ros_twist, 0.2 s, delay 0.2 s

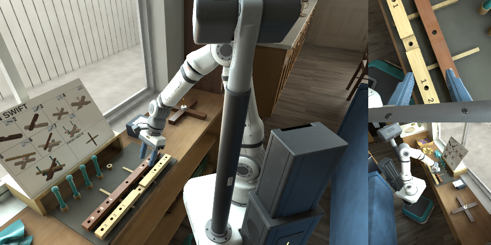R 249 342 111, -20 34 -92, 86 50 0, 51. Base. Camera -459 363 773, 80 -20 -57, -25 -97 -1

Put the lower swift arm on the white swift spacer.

twist: {linear: {x: -0.116, y: 0.069, z: -0.021}, angular: {x: 0.00, y: 0.00, z: 0.44}}
gripper: {position: 0.051}
cmd_vel: {linear: {x: 0.000, y: 0.000}, angular: {z: 0.00}}
